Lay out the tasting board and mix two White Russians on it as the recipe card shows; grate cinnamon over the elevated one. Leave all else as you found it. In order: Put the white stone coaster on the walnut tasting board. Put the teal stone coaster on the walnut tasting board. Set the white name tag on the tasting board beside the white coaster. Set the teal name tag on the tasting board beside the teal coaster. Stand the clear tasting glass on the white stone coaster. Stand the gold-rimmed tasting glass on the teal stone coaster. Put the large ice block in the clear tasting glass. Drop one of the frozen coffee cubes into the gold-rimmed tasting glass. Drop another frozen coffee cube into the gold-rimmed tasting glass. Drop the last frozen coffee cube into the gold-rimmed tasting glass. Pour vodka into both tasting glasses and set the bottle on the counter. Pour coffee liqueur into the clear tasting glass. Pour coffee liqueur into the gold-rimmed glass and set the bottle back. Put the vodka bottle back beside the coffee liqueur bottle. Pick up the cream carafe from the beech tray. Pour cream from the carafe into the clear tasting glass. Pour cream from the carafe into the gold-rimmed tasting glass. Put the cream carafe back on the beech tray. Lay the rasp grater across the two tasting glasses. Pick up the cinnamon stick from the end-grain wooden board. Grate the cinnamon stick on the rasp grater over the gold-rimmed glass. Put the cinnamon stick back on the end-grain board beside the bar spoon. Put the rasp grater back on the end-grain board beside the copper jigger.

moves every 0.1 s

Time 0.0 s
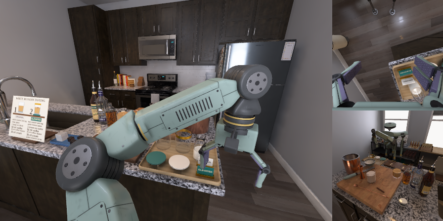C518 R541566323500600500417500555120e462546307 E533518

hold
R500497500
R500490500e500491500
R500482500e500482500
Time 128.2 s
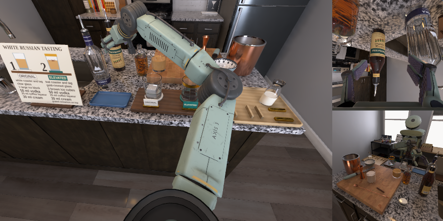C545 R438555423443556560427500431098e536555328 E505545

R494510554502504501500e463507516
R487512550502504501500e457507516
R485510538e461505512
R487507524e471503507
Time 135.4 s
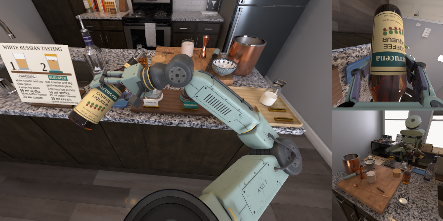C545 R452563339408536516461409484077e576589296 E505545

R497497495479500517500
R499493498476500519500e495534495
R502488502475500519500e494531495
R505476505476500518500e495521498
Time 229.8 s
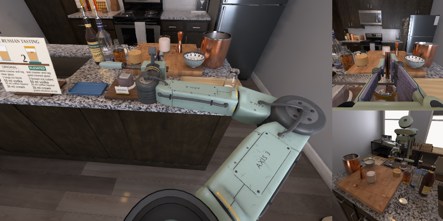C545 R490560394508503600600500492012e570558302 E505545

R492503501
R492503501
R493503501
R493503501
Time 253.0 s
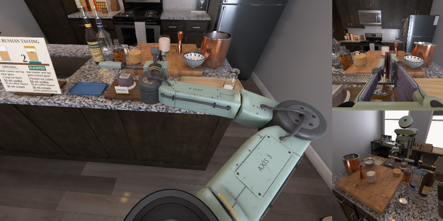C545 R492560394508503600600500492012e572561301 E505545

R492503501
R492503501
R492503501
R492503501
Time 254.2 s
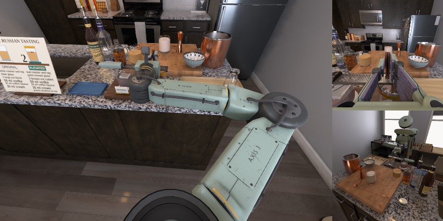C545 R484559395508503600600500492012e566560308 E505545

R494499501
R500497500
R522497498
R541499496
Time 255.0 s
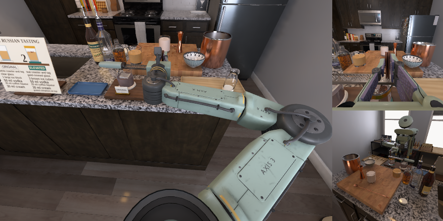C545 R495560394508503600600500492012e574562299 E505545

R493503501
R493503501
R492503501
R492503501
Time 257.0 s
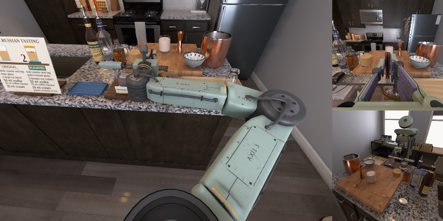C545 R483558395508504600600500492012e565559309 E505545

R500499500
hold
hold
R523501498
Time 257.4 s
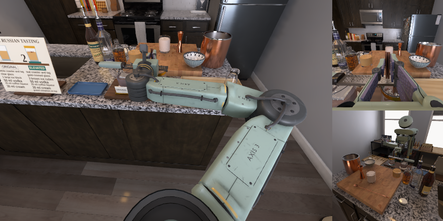C545 R484558395508504600600500492012e565559308 E505545

R543502496
R535504497
R512506499
R496506501
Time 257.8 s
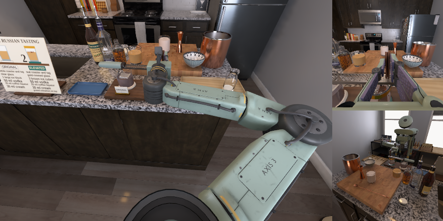C545 R495560394508503600600500492012e574562299 E505545

R493503501
R493503501
R493503501
R492503501
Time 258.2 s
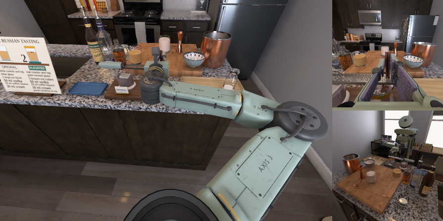C545 R493560394508503600600500492012e572561301 E505545

R492503501
R492503501
R492503501
R492503501
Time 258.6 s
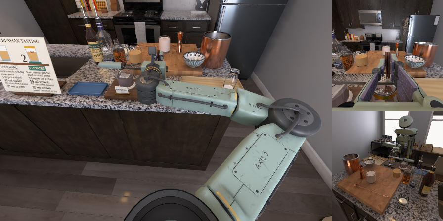C545 R490559394508503600600500492012e571561303 E505545

R492503501
R492503501
R492503501
R493503501
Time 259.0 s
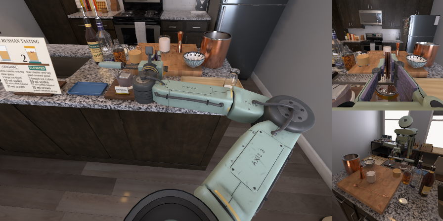C545 R488559395508503600600500492012e569561305 E505545

R492503501
R492503501
R492503501
R492503501
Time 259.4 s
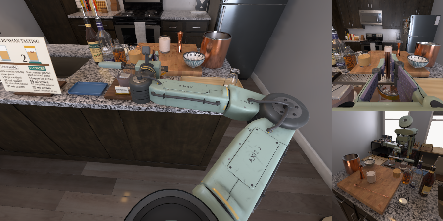C545 R485559395508503600600500492012e567560307 E505545

R492503501
R494500501
R500497500
R522497498
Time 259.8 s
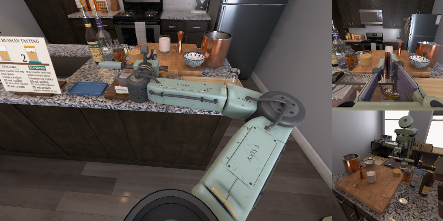C545 R484559395508504600600500492012e566560308 E505545

R541498496
R534503497
R512507499
R497506501
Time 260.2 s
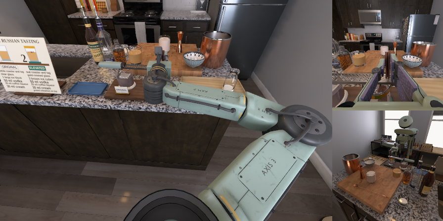C545 R495560394508503600600500492012e574562299 E505545

R493503501
R493503501
R492503501
R492503501
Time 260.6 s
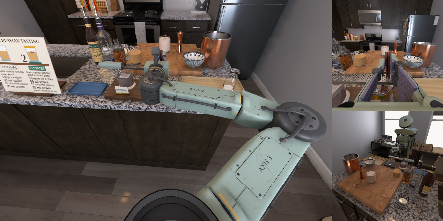C545 R493560394508503600600500492012e572562301 E505545

R492503501
R492503501
R492503501
R492503501
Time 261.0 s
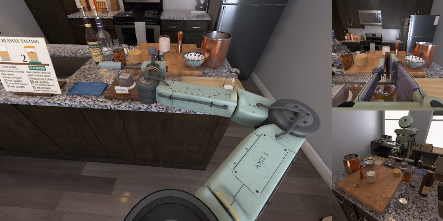C545 R490559394508503600600500492012e571562303 E505545

R492503501
R492503501
R492503501
R492503501
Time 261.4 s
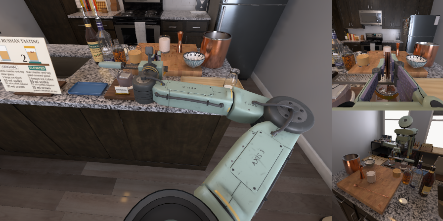C545 R488559394508503600600500492012e569561305 E505545

R492503501
R492503501
R492503501
R492503501
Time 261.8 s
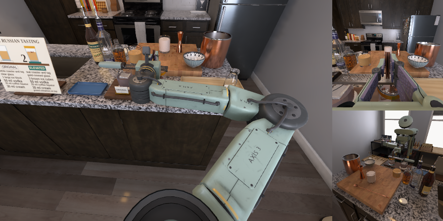C545 R485559395508503600600500492012e567561307 E505545

R492503501
R494500501
R500497500
R522497499
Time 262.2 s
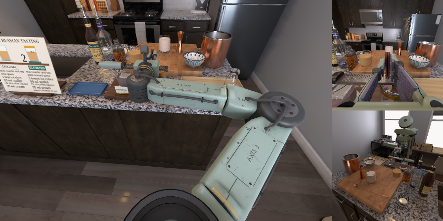C545 R485559395508504600600500492012e566560308 E505545

R541498497
R533503497e523503471
R512506499e509502489
R497506500
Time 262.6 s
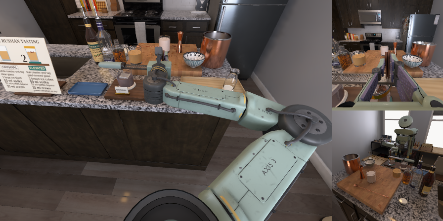C545 R495560394508503600600500492012e574562298 E505545

R493503500
R492503501
R492503501
R492503501
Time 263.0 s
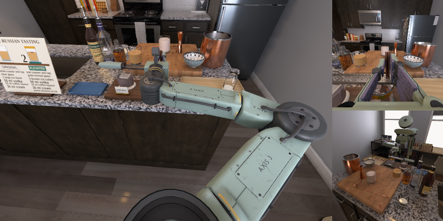C545 R493560394508503600600500492012e572562301 E505545

R492503501
R492503501
R492503501
R492503501
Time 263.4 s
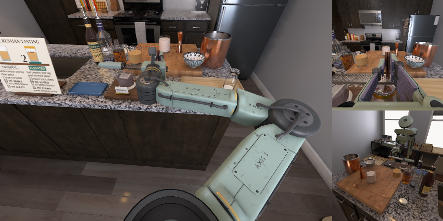C545 R490560394508503600600500492012e571561303 E505545

R492503501
R493503501
R493503501
R492503501
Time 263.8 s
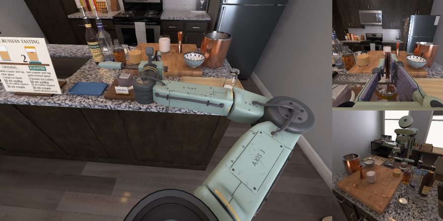C545 R488560394508503600600500492012e569561305 E505545

R492503501
R492503501
R492503501
R492503501
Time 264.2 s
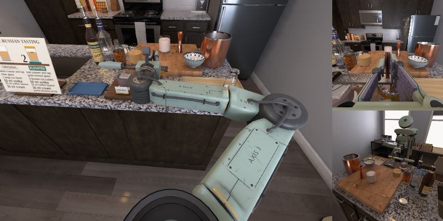C545 R485560395508503600600500492012e567561307 E505545

R492502501
R494500501
R496497501
R498496500
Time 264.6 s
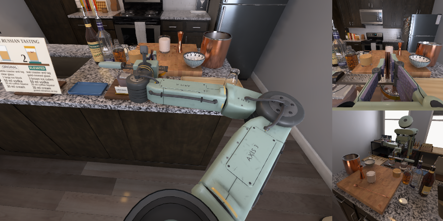C545 R483559395508504600600500492012e565560309 E505545

hold
R500499500
hold
hold
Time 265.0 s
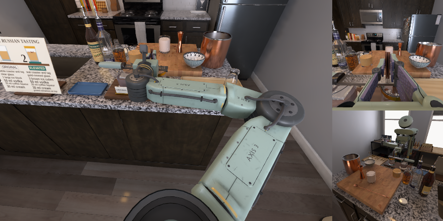C545 R483559395508504600600500492012e565560309 E505545

hold
hold
hold
hold
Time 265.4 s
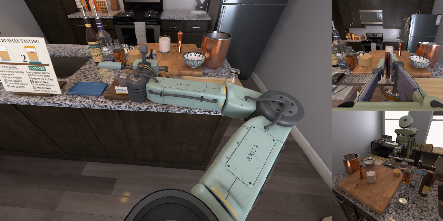C545 R483559395508504600600500492012e565560309 E505545

hold
hold
hold
hold
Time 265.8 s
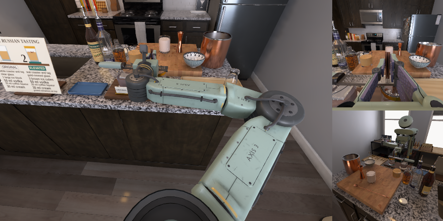C545 R483559395508504600600500492012e565560309 E505545

hold
hold
hold
hold
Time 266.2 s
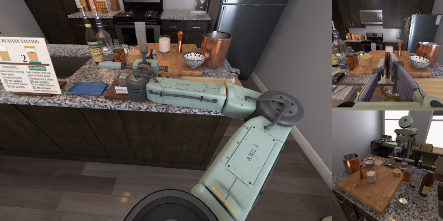C545 R483559395508504600600500492012e565560309 E505545

R500495500
R498488501499501501500
R495479503497505506500
R491476504493510512500
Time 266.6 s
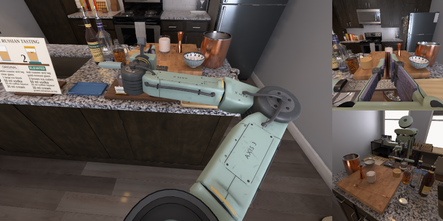C545 R482553396512507599599505487012e563558311 E505545

R490481505489516518500
R489488504486520523500
R489495504484522526500e451486528
R489499504484523527500e454479520
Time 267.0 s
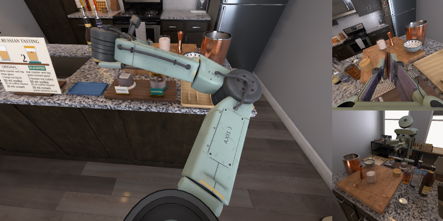C545 R478548398532535588585531457012e545553323 E505545

R489500503484523526500e458476513
R489502502484522526500e462478509
R489504503484521526500e467477504
R488504503484522526500e469482503
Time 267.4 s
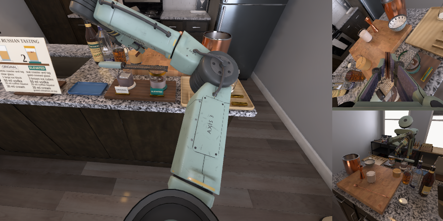C545 R473549399538567564551543425012e529543327 E505545

R487504503485522526500e469491505
R486506504484522527500e470495505
R486508505484522526500e473496504
R485509506485522526500e475498504
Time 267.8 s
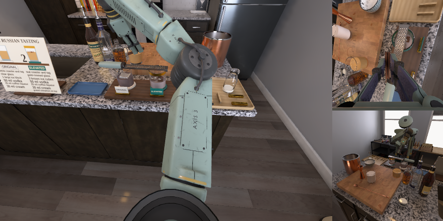C545 R467552400523591534508534406012e516540329 E505545

R481513507486521525500e475504506
R480515508487518522500
R483514507491512515500
R489509504496506508500
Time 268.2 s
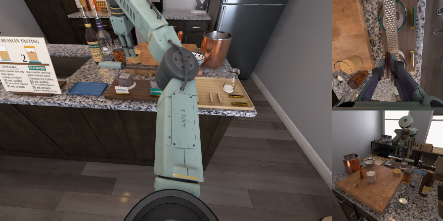C545 R460557403504599516480517403012e506542331 E505545

R494504502499503503500
hold
hold
hold
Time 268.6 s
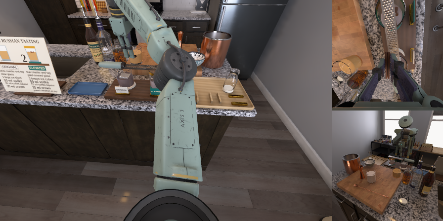C545 R458558403502599515477515404012e504543332 E505545

R501500500
hold
R501500501
hold
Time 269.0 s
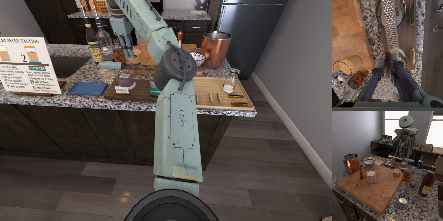C545 R458558404502599515477515404012e505543332 E505545

hold
hold
Re502497498
Re504492496
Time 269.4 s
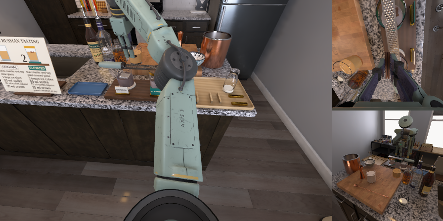C545 R458558404502599515477515404012e505543332 E505545

Re505488494
Re504487493
R500500500e504487493
Re503491495
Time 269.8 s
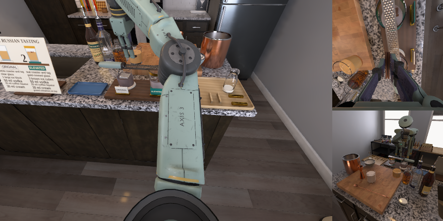C545 R458558404502599515477515404012e506537329 E505545

hold
hold
hold
B504500500
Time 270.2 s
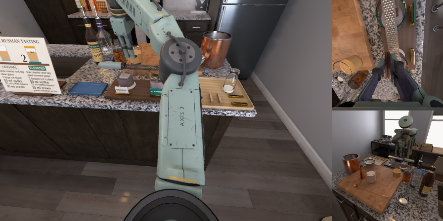C545 R459558404502599515477515404012e507536329 E505545

B512500500
B522499500
B532499501
B540498501
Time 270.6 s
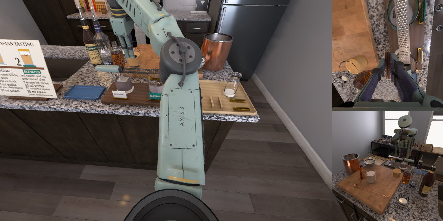C545 R459558404502599516477516404012e507537329 E505545

B548498501
B555498501
B562498501
B565498501
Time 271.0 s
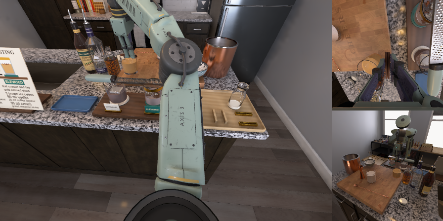C545 R459558404502599515477515404012e506537325 E505545

B569498501
B571498502
B572498502
B571497501
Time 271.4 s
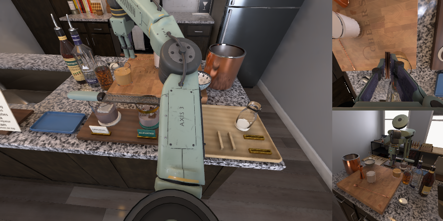C545 R459558403502599515477515404012e506536328 E505545

B570497501
B567498501
B563498501
B556498501
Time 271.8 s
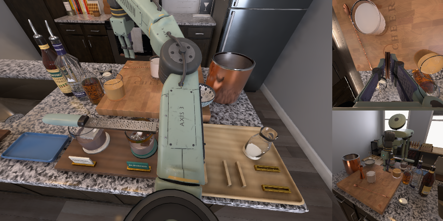C545 R459558403502599515477515404012e506536325 E505545

B551498501
B543499501
B534499501
B526499501
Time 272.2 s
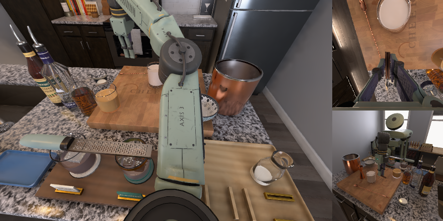C545 R459558403502599515477515404012e506536327 E505545

B516499500
hold
hold
hold
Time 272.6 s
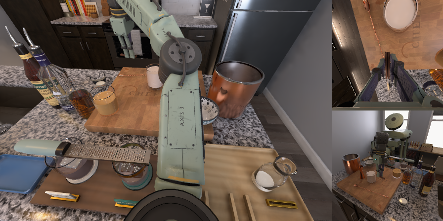C545 R458558404502599515477515404012e506537329 E505545

hold
hold
hold
hold
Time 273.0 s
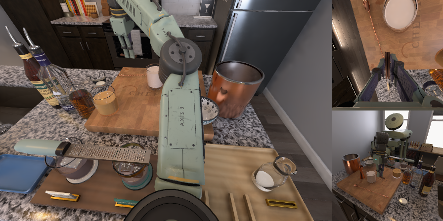C545 R459558404502599515477515404012e506537329 E505545

hold
R500507501499500500500
R500516502498500500500
R500528504496500500500
